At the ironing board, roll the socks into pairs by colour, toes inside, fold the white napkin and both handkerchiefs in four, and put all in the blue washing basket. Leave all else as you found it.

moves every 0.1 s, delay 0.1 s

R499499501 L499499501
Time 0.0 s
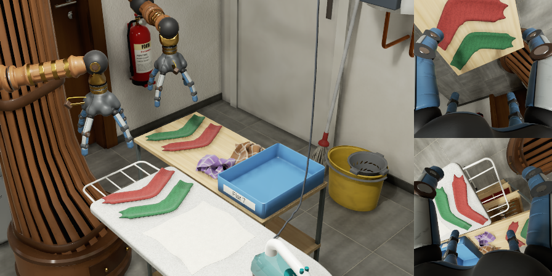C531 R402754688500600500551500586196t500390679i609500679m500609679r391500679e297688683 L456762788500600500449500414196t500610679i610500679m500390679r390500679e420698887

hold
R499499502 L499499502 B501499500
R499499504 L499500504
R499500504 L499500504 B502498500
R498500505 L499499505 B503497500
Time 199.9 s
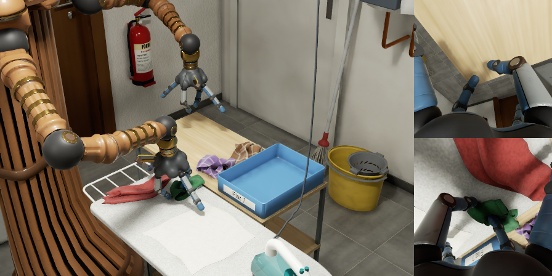C531 R462799667507599512575487564042t500469679i646500658m500531678r355500659e394700581 L476780790500600500450500414034t500527679i646500657m500473679r354500658e428688880

R499502500500500500500t500506500m500496501
R500502501501501499500
R500502501t500506500
R500502501501500499500t500506499m500496500
R500502501501500499500t500506500m500501501e502499501
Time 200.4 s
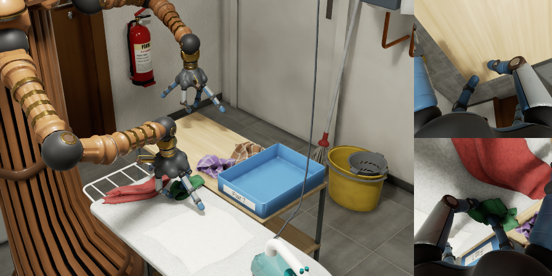C531 R463799667509599514576485563032t500475679i646500658m500526678r355500659e392701580 L476780790500600500450500414034t500527679i646500657m500473679r354500658e428688880

R500502501501500499500t500505500m500502501e502499501
R501501501501500499500t500505500
R501501502501500498500t500505500
R501501502501500498500t500505500
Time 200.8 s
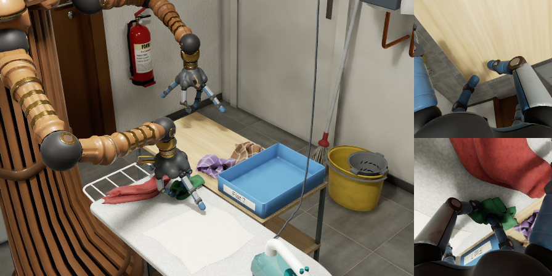C531 R464799668511598516575481563023t500482679i646500658m500524678r355500659e392701580 L476780790500600500450500414034t500527679i646500657m500473679r354500658e428688880

R501501502501500499500t500505500
R501501502502500498500t500506499
R501501502t500506499
R500500501501500498500t500506499
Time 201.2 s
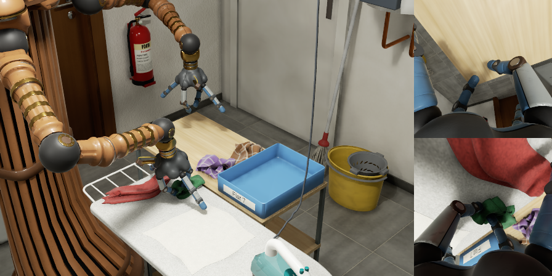C531 R465799669514597518575478563017t500488679i646500658m500525678r355500659e390702580 L476780790500600500450500414034t500527679i646500657m500473679r354500658e428687880

R500500501502500498500t500505500
Rt500505500
R500501500501500498500t500506501
Rt500507500m499500500
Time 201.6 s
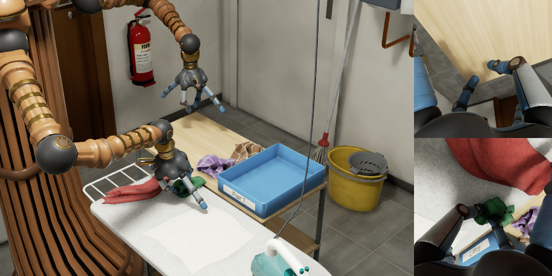C531 R465799669516597520574475562014t500493680i646500658m500526678r355500659e388703579 L476780790500600500450500414034t500527679i646500657m500473679r354500658e428687880

R499500500t500511493i497500503m500486494r501500501
Rt500518486i494500505m500473486r504500504
Rt500523481i492500506m500465479r508500507
Rt500521484i492500506r509500507
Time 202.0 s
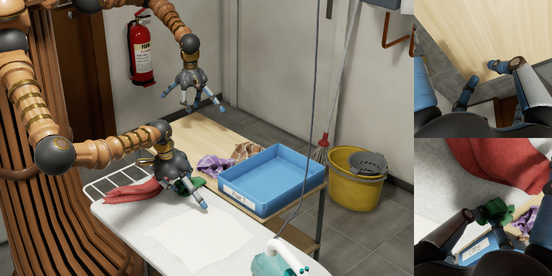C531 R465799669517596520574474562006t500498678i642500661m501523677r357500661e388703579 L477780790500600500450500414034t500527679i646500657m500473679r354500658e428687880

R498500500500500501500i492500506r508500506
R498498500499500503500i492500505r508500506
R499495500496500504500i492500505r508500505
R501492501494500506500i492500505r508500505
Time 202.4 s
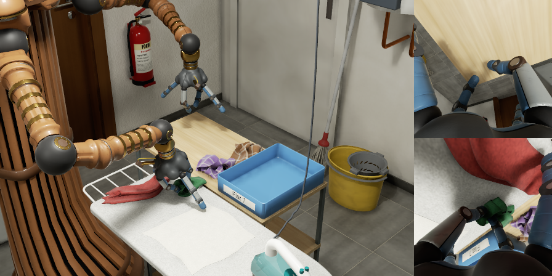C531 R465799669514597519575477562005t500499677i632500668m501523677r367500668e391702580 L476780790500600500450500414034t500527679i646500657m500473679r354500658e428687880

R502489503493499508500i492500505r504500502
R503486504492498509500i492500504r505500503
R504485504492498509500i492500504r505500503
R503486503494497507500i493500504r506500503
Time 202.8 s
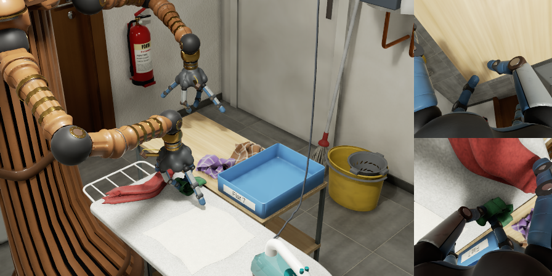C531 R466794670502600509575493565005t500498677i622500673m501522677r375500673e404695586 L477780790500600500450500414034t500527679i646500657m500473679r354500658e428687880

R502488502496497504500
R500493501i496500502
R499497500r503500501
Rr504500501
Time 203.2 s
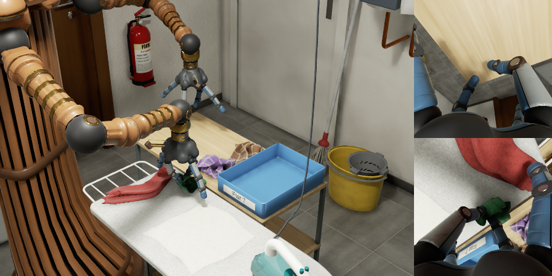C531 R467790671497600504574500568004t500498677i616500677m501522677r380500675e408693588 L477780790500600500450500414034t500527679i646500657m500473679r354500658e428687880

Rr504500501
Ri496500501r507500502
Ri492500503r509500503
Ri492500503r509500503
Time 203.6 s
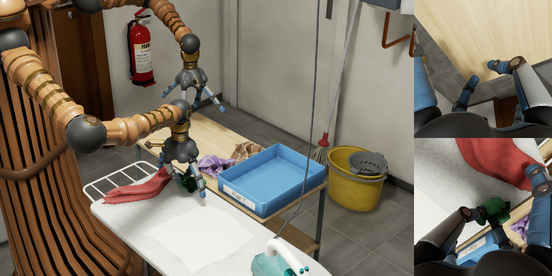C531 R467790671497600504574500568004t500498677i612500678m501522677r388500678e408693588 L477780790500600500450500414034t500527679i646500657m500473679r354500658e428687880

Ri492500502r508500503
Rr507500502
Ri495500501
Ri495500501r504500500
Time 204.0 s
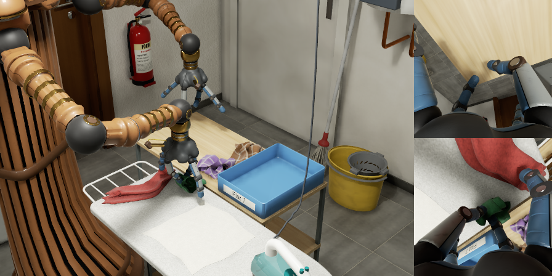C531 R467790671497600504574500568004t500498677i604500680m501522677r397500681e408693588 L476780790500600500450500414034t500527679i646500657m500473679r354500658e428687880

Ri495500501r504500500
Ri495500500r504500500
Ri496500500r505500500
Ri496500500r505500500
Ri495500500r505500500
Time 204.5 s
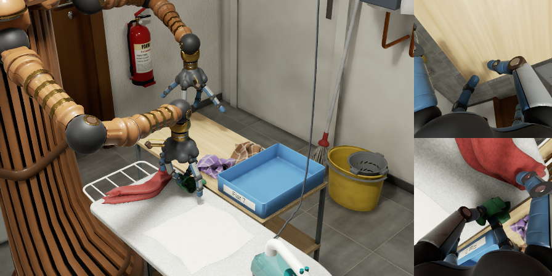C531 R467790671497600504574500568004t500498677i597500681m501522677r403500681e408693588 L477780790500600500450500414034t500527679i646500657m500473679r354500658e428687880

Ri495500500r505500500
Ri495500500r505500500
R500494500500499500500i495500500r505500500
R501487500499497500500i495500500r505500500e506490501
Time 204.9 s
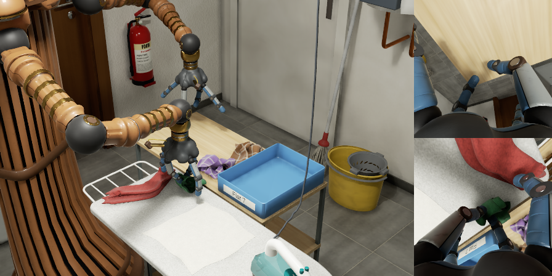C531 R468789671497600504573500568005t500498678i591500681m501522677r410500681e409692588 L477780790500600500450500414034t500527679i646500657m500473679r354500658e428687880

R504477500499494499500i496500499r504500499e508482500
R507468500499492498500i496500499r504500499e509478500
R510462500499490498500i496500499r504500499e510476501
R513462501498488499500i495500499r505500499e512475503
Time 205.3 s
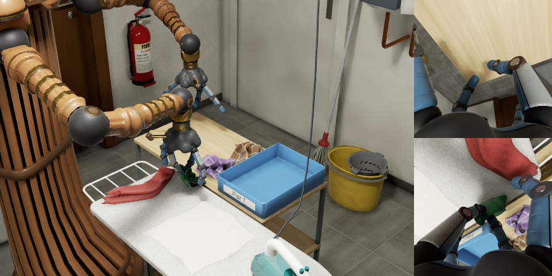C531 R471776671499600502565499576005t500496679i585500680m501520676r416500680e412683588 L477780790500600500450500414034t500527679i646500657m500473679r354500658e428687880

R515468501498487499500i495500499r505500499e513478506
R517475502499487499500e513481508
R520479502500486500500
R522481502500485500500
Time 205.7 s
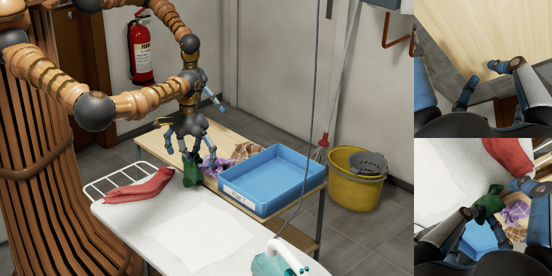C531 R480764672500600500547500588005t500496679i580500679m500520676r420500679e417674591 L477780790500600500450500414034t500527679i646500657m500473679r354500658e428687880

R523483503500484500500
R525484503500484499500
R526486504500485499500
R527487504500485499500e516492518
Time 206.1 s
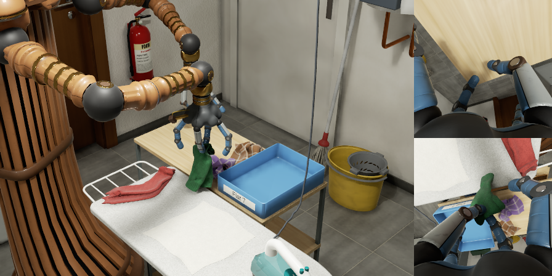C531 R491758674500600500525500597005t500496679i580500679m498520676r420500679e423670596 L477780790500600500450500414034t500527679i646500657m500473679r354500658e428687880

R528490504500484499500e516493519
R528493504500484499500e515496519
R527496503500485499500e514499519
R526498503500485499500e514500520
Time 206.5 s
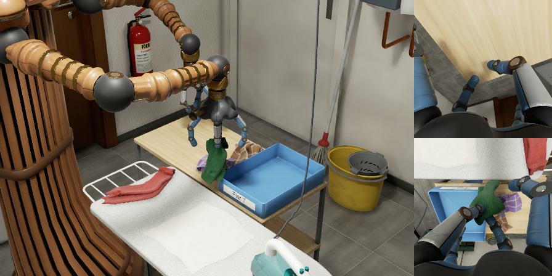C531 R504755676500600500500500600004t500497679i580500679m497520676r420500679e430668604 L477780790500600500450500414034t500527679i646500657m500473679r354500658e428687880

R527500503500485499500e514503522
R528502503500485499500e514503523
R529505503500484499500e515503526
R529507503500484499500
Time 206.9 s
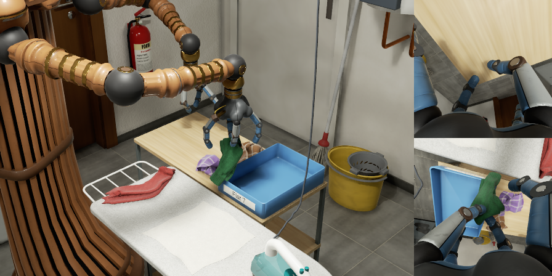C531 R517756677499600500476500597004t500497679i580500679m496520676r420500679e436668614 L476780790500600500450500414034t500527679i646500657m500473679r354500658e428688880

R529507502500485499500
R528509502500485498500
R526511502500484498500
R524513501500484499500
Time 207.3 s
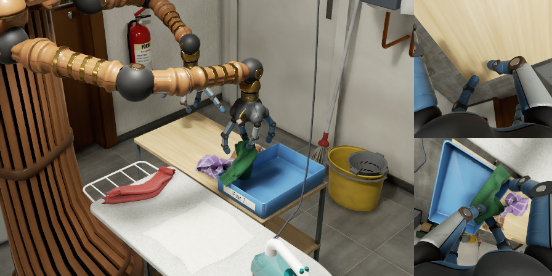C531 R531760678499600501453499588004t500497679i580500679m495520676r420500679e441672626 L477780790500600500450500414034t500527679i646500657m500473679r354500658e428688880

R522515500500485499500
R519517500500487499500
R515522499501491500500
R511526498502496501500
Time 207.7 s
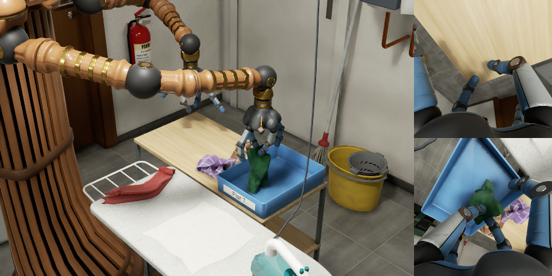C531 R540768678498600502437497577004t500497679i580500679m494520676r420500679e445678640 L477780790500600500450500414034t500527679i646500657m500473679r354500658e428687880

R505523498502498500500
R502514498501499499500
R499506498
hold
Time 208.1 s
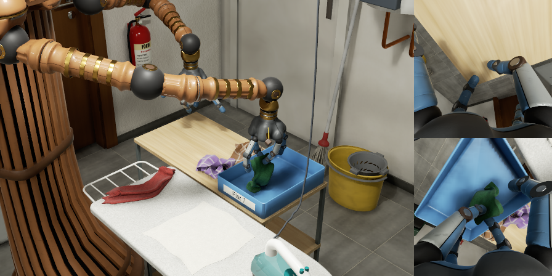C531 R542776678497600504435495576004t500497678i580500679m494520676r420500679e446682646 L477780790500600500450500414034t500527679i646500657m500473679r354500658e428688880

hold
R498499500500500500500
hold
hold
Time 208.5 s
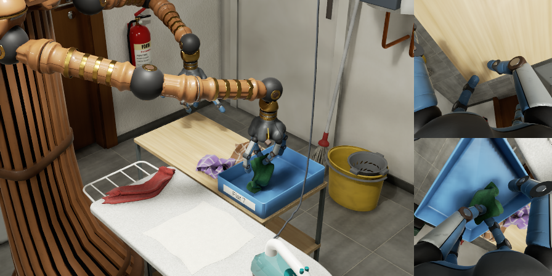C531 R542776678497600504435495576004t500497678i580500679m494520676r420500679e446682647 L477780790500600500450500414034t500527679i646500657m500473679r354500658e428688880

hold
hold
R497498498
R496498498e502497505
R496498499
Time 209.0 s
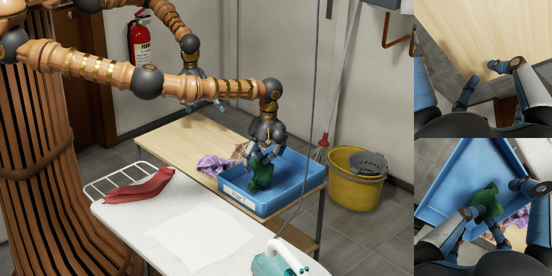C531 R542776678497600504435495576004t500497678i580500679m494520676r420500679e446681646 L477780790500600500450500414034t500527679i646500657m500473679r354500658e428687880

hold
hold
hold
hold
R498496500
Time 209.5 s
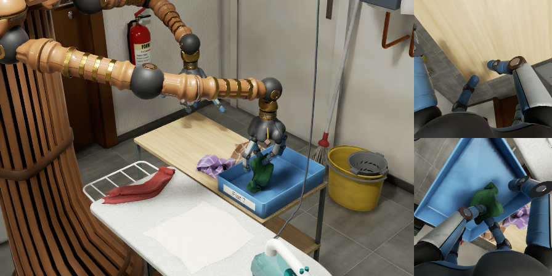C531 R542776678497600504435495576004t500497678i580500679m494520676r420500679e446681645 L477780790500600500450500414034t500527679i646500657m500473679r354500658e428687880

R498494500501500500500
R498490500
R497487500501500501500
R496484502
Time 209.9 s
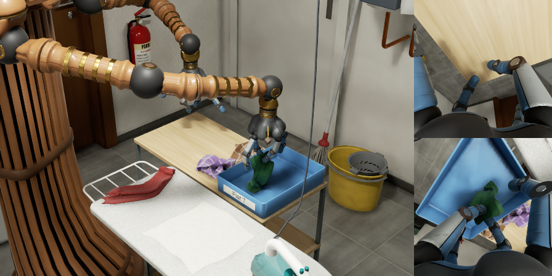C531 R542772678496600505435494576004t500497678i580500679m494520676r420500679e446679644 L477780790500600500450500414034t500527679i646500657m500473679r354500658e428687880

R496484503501500501500
R496484504502500501500
R495485505502500502500
R494487506502500502500
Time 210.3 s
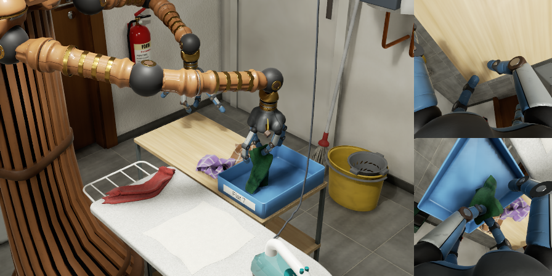C531 R541765680494600507435491576004t500497678i580500679m494520676r420500679e446677643 L477780790500600500450500414034t500527679i646500657m500473679r354500658e428687880

R494489508502500502500
R493491509502500502500
R493492510502500502500
R494494507
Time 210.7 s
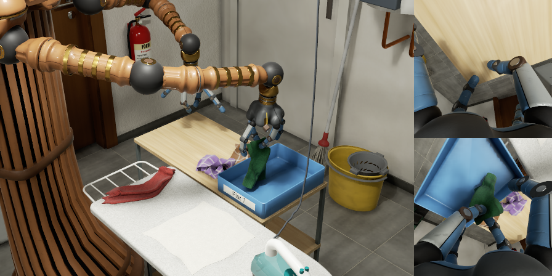C531 R539762685491599510436487576004t500497678i580500679m494520676r420500679e447676643 L477780790500600500450500414034t500527679i646500657m500473679r354500658e428687880

R496497504
R497498501501500500500
hold
hold
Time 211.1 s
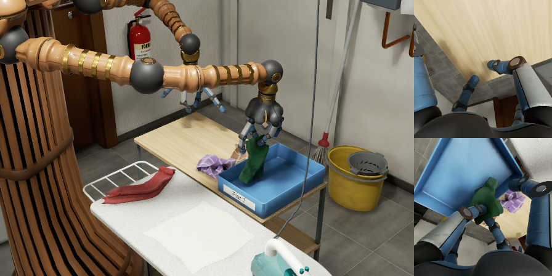C531 R538761686491599511436486575004t500497678i580500679m494520676r420500679e446675643 L477780790500600500450500414034t500527679i646500657m500473679r354500658e428687880

hold
hold
hold
hold
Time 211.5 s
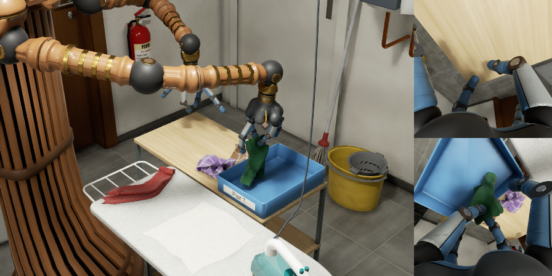C531 R538761686491599511436486575004t500497678i580500679m494520676r420500679e446676643 L477780790500600500450500414034t500527679i646500657m500473679r354500658e428687880

hold
hold
hold
hold
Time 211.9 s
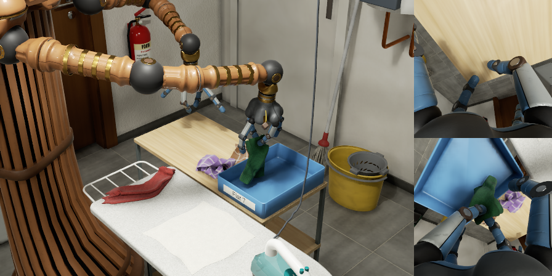C531 R538761686491599511436486575004t500497678i580500679m494520676r420500679e446676643 L477780790500600500450500414034t500527679i646500657m500473679r354500658e428687880

hold
hold
hold
hold
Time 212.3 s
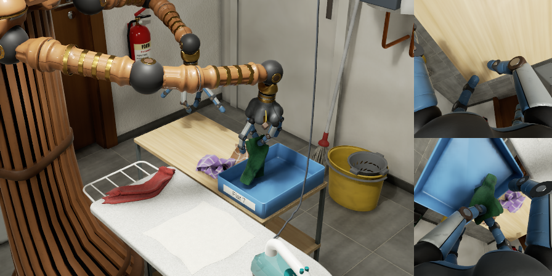C531 R538761686491599511436486575004t500497678i580500679m494520676r420500679e446676643 L477780790500600500450500414034t500527679i646500657m500473679r354500658e428687880

hold
hold
hold
hold
